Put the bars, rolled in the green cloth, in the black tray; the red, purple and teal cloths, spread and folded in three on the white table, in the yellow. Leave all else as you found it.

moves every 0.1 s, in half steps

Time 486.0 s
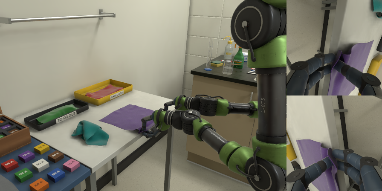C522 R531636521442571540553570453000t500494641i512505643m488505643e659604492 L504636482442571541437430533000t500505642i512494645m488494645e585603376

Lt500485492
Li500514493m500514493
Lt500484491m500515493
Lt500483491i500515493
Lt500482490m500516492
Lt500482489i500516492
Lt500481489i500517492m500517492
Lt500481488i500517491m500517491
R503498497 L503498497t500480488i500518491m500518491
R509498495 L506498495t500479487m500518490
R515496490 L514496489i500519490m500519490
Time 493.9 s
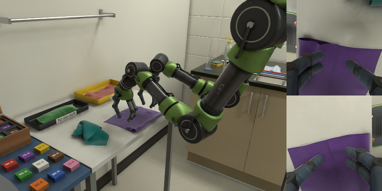C522 R509627537503600498577496436041t500470646i512529647m488529647e598599503 L481626497503600498413504550042t500530646i512471647m488471647e548599429

R543500467505500509500t500497500i500504500 L546502470506500508500t500503500i500497500
R552504460507500512500t500495500i500505500m500505500 L556504464509500511500t500506500i500494500m500494500
R559504455509500514500 L564506461509500514500t500503500i500497500m500497500
R559506455509500514500t500494500i500506500m500506500 L564506461510500515500t500507500i500493500m500494500
R554508456510500515500t500497500i500504500m500504500 L559508462510500515500t500503500i500497500m500497500
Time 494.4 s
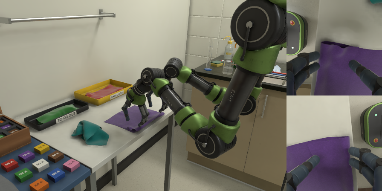C522 R520627528494600504577507436055t500464646i512535647m488535647e613604497 L493627490494600504413492550055t500537646i512464647m488465647e560605417

R546510465511500514500t500494500i500507500m500507500 L549508468511500517500t500507500i500493500m500493500
R537510472513500515500t500496500i500504500m500504500 L539510476511500517500t500503500i500497500m500496500
R526512481512500518500i500503500m500503500 L527512483511500517500t500503500i500496500m500496500
R518516488514500520500 L518516488514500517500i500499500
R512522490515500521500 L511522491514500520500i500499500
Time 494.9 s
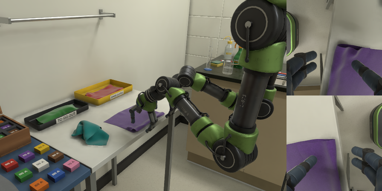C522 R526630523481597514575523438063t500459646i512540647m488540647e630607492 L500630485481597513415477548064t500541646i512460647m488460647e571607403

R509526492515500521500i500499500 L509526492516500523500m500500499
R509528495515500521500 L509528495515500521500
R507528496514500520500 L507528496514500520500
R506526498510500515500 L506526498511500517500
R503522497507500512500t500501500m500499500 L503524497510500512500t500499500i500501500m500501501
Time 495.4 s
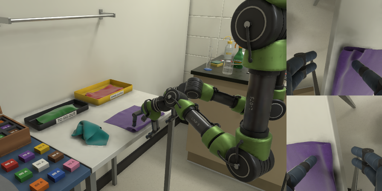C522 R527636523468592523570539440063t500459646i512539647m488540647e642607491 L501636485467592522420460545064t500541646i512460647m488460646e578607393

R503522497506500511500 L503522497508500509500m500500501
R502520496505500509500 L502520499506502508500
R503516497506500508500 L503516497505502506500
R503510497506500508500 L503510497505500506500
R503506497506500508500t500505500i500496500m500496500 L503506497506500508500t500495499i500504499m500504499
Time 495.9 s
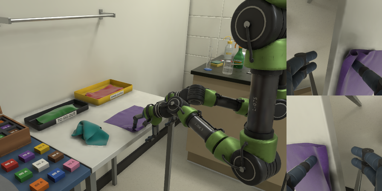C522 R527639522462588527567547443063t500459646i512539647m488539647e646607491 L501639485462589527423454543064t500541646i512461647m488460647e580606389

R503504497505500509500t500503500i500497500m500497500 L503504497505500509500t500497500i500503500m500503500
R506502498505500509500t500505500i500496500m500496500 L505504496505500509500t500495500i500504500m500505500
R507502496505498509500t500509499i500494499m500494499 L506502495506500511500t500491499i500506500m500506500
R507500496508500509500t500503500i500497500m500497500 L506500495508498509500t500497500i500503500m500503500
R507500496508500509500t500505500i500495500m500495500 L508500494508500509500t500495500i500505500m500505500
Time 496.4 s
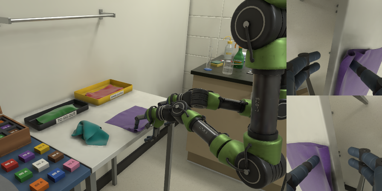C522 R528640522455584531564554445052t500464645i512533646m488533646e650606491 L501640484456584531426446541053t500536645i512467646m488466647e582606385

R509500495509500511500t500502500i500500501m500499500 L508500494508500509500t500495500
R509500495507500512500t500509498i500494499m500494499 L508498494507500512500t500492499i500505499m500506499
R509498495507500512500t500503500i500497500m500497500 L509498492507500512500t500497500i500503500m500503500
R509498495506500511500t500505500i500495500m500496500 L509498492507500512500t500495500i500504500m500505500
R509498495508500509500t500503501i500496501m500497501 L508498494508500509500t500496501i500503501
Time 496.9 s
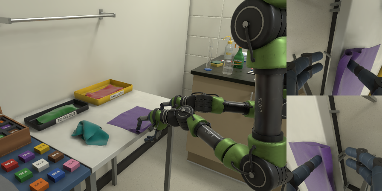C522 R529639521449578535559562448042t500469645i512528647m488528646e654605491 L503639483449578536431438537041t500530645i512472646m488472647e583605381

R508498494508500509500t500504500i500495500m500496500 L508498494508500509500t500496500i500504500m500505500
R508498494506500508500t500504500m500496500 L508498494506500508500t500495500i500504500
R509498495505500509500t500505500i500495500m500495500 L509498495505500509500t500494498i500504499m500505499
R507498496504500507500 L506498495505500506500t500497500i500503500m500503500
R506498498505500506500t500504500i500495500m500495500 L505500496505500506500t500496499i500503499m500503499
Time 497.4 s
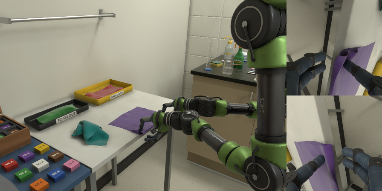C522 R531639520444573539555568451030t500475645i512522647m488522647e658605492 L504639482444573539435432535030t500525645i512477646m488478646e584604377

Rt500505500 L505500496t500487496i500510497m500510497
R503500497503500503500t500504499i500496499m500497499 Lt500496501i500504501m500503501
Rt500511496i500491497m500492497 Lt500499501i500500501m500500501
Rt500502500i500498500m500498500 Lt500489497i500506499m500507499
Rt500507498i500496499m500495499 Lt500499501i500500501m500499501
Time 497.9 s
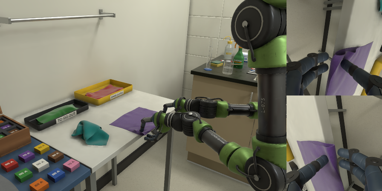C522 R531639520443572540554570452018t500481644i512515645m488516645e658604492 L505639482443572540436431534017t500519644i512483645m488484646e585603376

Rt500508498i500496499m500495499 Lt500493498i500505499m500505499
Rt500508498m500495499 Lt500502501i500497501m500496501
R501502502t500505499i500498500m500498500 Lt500502501i500500501m500500501
R501502502500500500500t500511496i500494498m500494498 L499502498501500502500t500497500i500502500m500502500
R501498502501500502500t500517493i500490496m500489496 L497498500t500487496i500509497m500510497
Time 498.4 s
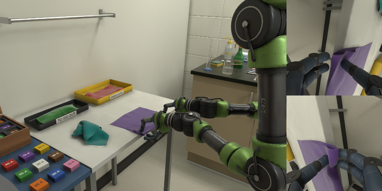C522 R531638520442571540553570452007t500486643i512510644m488511644e659604492 L505639482443571540437430533018t500520645i512484646m488485646e585603376

R501496502t500525487i500483492m500482492 L497494500501500502500t500477490i500517493m500517493
R501494502t500523488i500484493m500483493 L497490500t500470484i500522490m500522490
R500490503i500485494m500485493 L499490498
R498486504 L497488500t500480489
R500488503m500484493 L497488500m500517492
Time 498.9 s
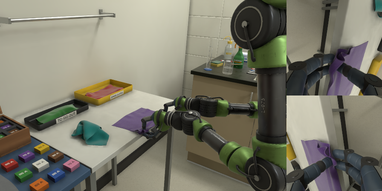C522 R531636520442571540553570453000t500492641i512505643m488507643e659604492 L504637482443571541437430533000t500507640i512493643m488493643e585603376

Rt500520489i500485493 Li500515493
hold
Li500516493
Rm500484492
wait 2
R506498498 L503498495
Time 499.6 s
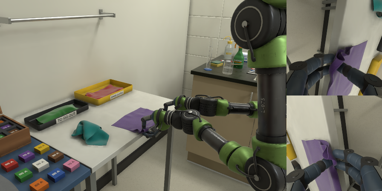C522 R531636520442571540553570453000t500492641i512505643m488507644e659604492 L504636482443571541437430533000t500507641i512493643m488493644e585603376

R512496493 L511498491
R521494488 L519496485
R527494483 L526494481
R532492479 L531492477
R537492475 L534492475
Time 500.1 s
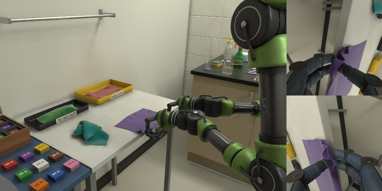C522 R535635517442571540553570453000t500492641i512505643m488507644e662603494 L509635479442571541437430533000t500507641i512493643m488493644e585602372

R537492475 L534492475
R533494478 L531492477
R527494483 L523494481
R520496489 L517496486m500517492
R512498493 L511498491
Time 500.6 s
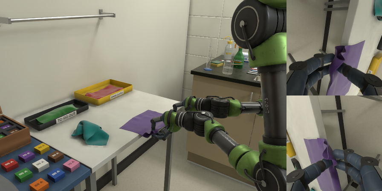C522 R541634513442571540553570453000t500492641i512505643m488507644e668601497 L514634475442571541437430533000t500507641i512493643m488493644e585600365

R506498498
hold
hold
R498492504497500497500 L496492501497498497500
R494482505494502492500 L493484504494498492500
R486470511489502483500 L485470507489498486500
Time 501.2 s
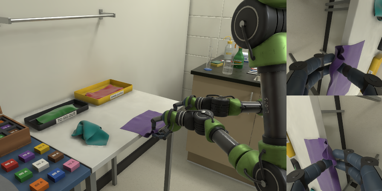C522 R541633513443572539554569452000t500492641i512505643m488507644e667602497 L514633475443572540436431534000t500507641i512493643m488493644e585600366

R481462515484502477500 L480462511485500479500
R474458519481500474500 L474456516481500474500
R471458521479500471500 L473458517479500471500i500516492
R469466523480498470500 L471468518477502469500
R469476523480498470500 L470478520479502471500
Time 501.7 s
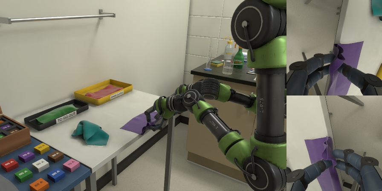C522 R536625517459586529565550443000t500492641i512505643m488507644e654605492 L509625478458586529424449541000t500507640i512493643m488493644e583604379

R468484524482498471500 L467484522479502471500
R466488525480500470500 L465488523479502471500
R465490526479500471500 L463490525480500470500
R463492528479500471500 L462492526480500470500
R463494528480500472500 L462494526480500472500
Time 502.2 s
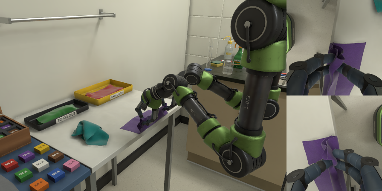C522 R529624522479597514574526438000t500493641i512505643m488507644e633607492 L502624483479597515416474547000t500506640i512493643m488493644e573607400

R465496526483500473500 L463496525480502472500
R466500525484500474500 L465500523481502474500
R468506524483500476500 L465504521483500476500
R468512524484500477500 L468510521484500477500
R471516524485500479500 L468516521485500479500
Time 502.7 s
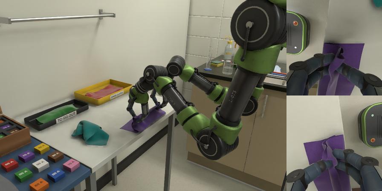C522 R521625527498600501577503436000t500493641i512505643m488507644e613604497 L495625488498600502413497550000t500506640i512493643m488493644e560605417

R474518522486500480500 L470518520486500480500
R475520520489500483500 L473520517489500483500m500517491
R476520517490500485500 L476520515490500485500
R479520515491500486500 L477518513490502488500
R485516513492500491500 L480516511492502491500
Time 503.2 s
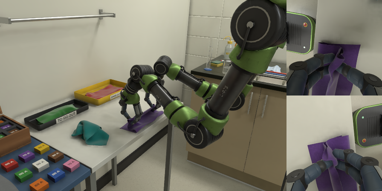C522 R516630530511599493576487436000t500493641i512505643m488507644e601600501 L489630492511599493414513549000t500506640i512493643m488494644e551601426

R489512512495500494500 L485512507495500494500
R495506507497500497500 L493506504
L497502500499500498500
hold
R503498500500500500500
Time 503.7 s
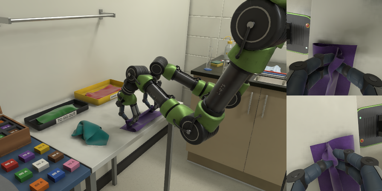C522 R514631532514599490576483437000t500493641i512505643m488507644e599599502 L487631494514599490414517549000t500506640i512493643m488493644e549600428

hold
R501500502
Lt500482490
R503500500t500519490m500485493 Lt500483491i500515493m500516492
Rt500517492i500487495m500486494 Lt500486493i500513495m500514494
R504500499t500514493i500489496m500488495 L500500497t500488495i500511496m500512495
R504502499t500511495i500492497m500491496 Lt500492497i500508497m500509496
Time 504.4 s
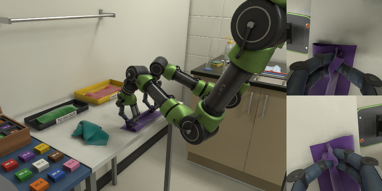C522 R514631531514598490576483437000t500493642i512506644m488507644e599599502 L487632494514599490414517549000t500506641i512493644m488493645e549600428

Rt500509496i500493497m500492497 L500502497t500493498i500507498m500508497
R504502499t500505498i500496499m500495498 Lt500496499i500504499m500504498
R506502501t500497502i500505502m500503501 L499502498t500505502i500496501m500496500
R504502502t500491503i500510502m500508502 Lt500510504i500491502m500491502
R500502503t500489503i500511502m500510502 L497500503t500511504i500491502m500491502
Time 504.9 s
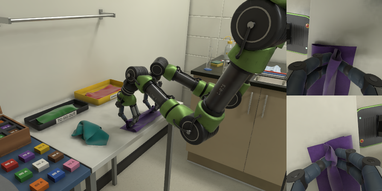C522 R515632532514598490576483437007t500488644i512512645m488511645e599599502 L487632493514598490414517549007t500512644i512488646m488488646e549600428

R494500505t500489503i500510502m500510502 L494498505t500511502i500490501m500490501
R489498506t500494501m500506501 L491498508t500505500i500495500m500495500
R488498510t500495500i500505500m500505500 L486498509t500506500i500494500m500495500
R488498510m500504500 L486500509m500496500
R488498510t500495500i500505500m500505500 L488500507t500505500i500495500m500495500
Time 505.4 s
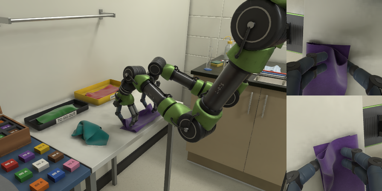C522 R512632534514598490576483437026t500478645i512521646m488521647e597598503 L484632495514598490415517549026t500522645i512479647m488479647e547599430

R489498509m500504500 L489498506t500504500i500496500m500496500
R492492506503500503500t500496500i500504500m500504500 L492490506503500503500t500504500i500496500m500496500
R495484504505500506500t500497500i500504500m500504500 L495482504505500506500t500504500i500496500m500496500
R497472503507500512500 L497472503508500509500
R498466501509500514500t500497500i500503500m500503500 L498466501510500512500t500503500i500497500m500497500
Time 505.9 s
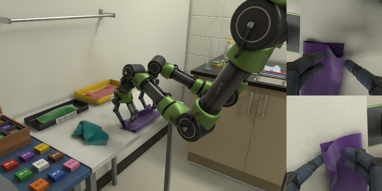C522 R510629535510599493576488436036t500473646i512526647m488526647e596598503 L482629496510599493414513549037t500528645i512474647m488474647e546598430

R500466500509500514500 L500468500509500514500
R500472500508500509500 L500472500507500512500t500501500
R500484500505500506500
R500492500
hold
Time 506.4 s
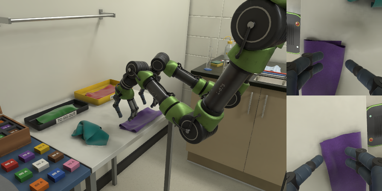C522 R510625535504600497577495436040t500471646i512528647m488528647e598599502 L482625497504600497413505550040t500529645i512472647m488472647e548599429

L502498499
hold
R503498497t500496500i500504500m500504500 Lt500503500i500496500m500496500
R508498494501500502500 L509498495501500502500
R514500489503500503500 L515500490503500503500t500504500i500496500m500496500
R526502481504500505500t500494500i500506500m500506500 L530502483505500506500t500505500i500495500m500495500
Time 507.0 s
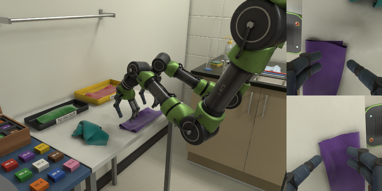C522 R511625534503600498577496436047t500467646i512531647m488531647e600600502 L483625496503600498413504550046t500532645i512468647m488469647e549600428

R537502472505500509500t500496500i500504500m500504500 L542502476506500508500
R545502466507500512500t500492500i500509500m500508500 L553504470509500511500t500506500i500494500m500494500
R548504464509500514500t500497500i500504500m500504500 L557506469509500514500t500504500i500496500m500496500
R548508464511500514500t500491500i500509500m500509500 L556508467510500515500t500507500i500493500m500493500
R545510466513500515500t500497500i500503500m500504500 L553508470511500517500t500504500i500496500m500496500
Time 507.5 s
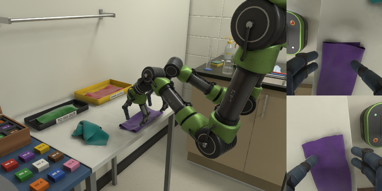C522 R520626527494600504577508436065t500458646i512540647m488540647e613604497 L494627490494600504414492550062t500540645i512461647m488461647e560605417

R538510471511500517500t500491500i500509500m500509500 L544508475511500517500t500507500i500493500m500493500
R529510479511500517500t500497500i500504500m500504500 L535510479511500517500t500503500i500496500m500496500
R521514485514500520500t500495500i500505500m500505500 L524514485512500518500t500503500m500496500
R514520489515500521500t500498500 L517518489515500521500m500499500
R511526491517500524500 L511524491517500524500
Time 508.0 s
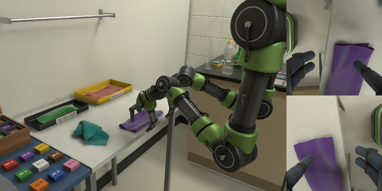C522 R525630524480597514574525438077t500452646i512546647m488547647e629607492 L500630486479597514416475548071t500545645i512457647m488456647e571607404

R508528494517500524500 L509528492517500524500
R509530495516500523500 L506530495516500523500
R506530495512500518500 L506528498512500518500
R505528496509500514500 L506526498511500514500
R503526497506498511500 L503526497508500509500
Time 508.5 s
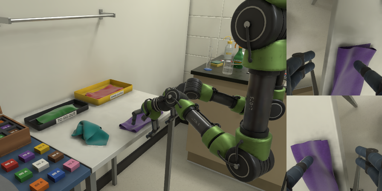C522 R526636523466591524569541441078t500452646i512547647m488547647e641607491 L500636486466591524421459544071t500545645i512457647m488456647e578607393

R502524499504498507500i500499500m500499500 L503526497505500506500
R502522499505500506500 L502522499504500505500t500499500i500501500m500501500
R502518499504500505500 L503518497504500505500
R504516499504500505500t500503500i500498500m500497500 L503516497504500505500t500497500i500502500m500503500
R504508499504500507500t500506500i500496500m500496500 L503508497504500507500t500495500i500504500m500504500
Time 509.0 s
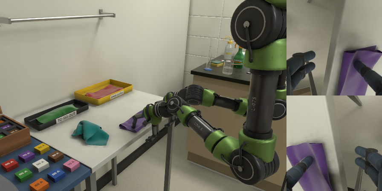C522 R526640523462589526568546443076t500452646i512546647m488545647e644607491 L501640486462589527422454543070t500545645i512458647m488458647e579606390

R504506499505500506500t500503500i500497500m500497500 L503506497504500507500t500496500i500503500m500503500
R504504499505500506500t500504500i500497500m500497500 L503504497505500506500t500493500i500504500m500504500
R505502496505500506500t500515499i500490499m500490499 L505504496505500506500t500484498i500511499m500511499
R506502495505500509500t500505500i500495500m500495500 L506502495506500508500t500499500i500504500m500504500
R509500495505500509500t500500501i500495500m500495500 L508502494505500509500t500490499i500507499m500507499
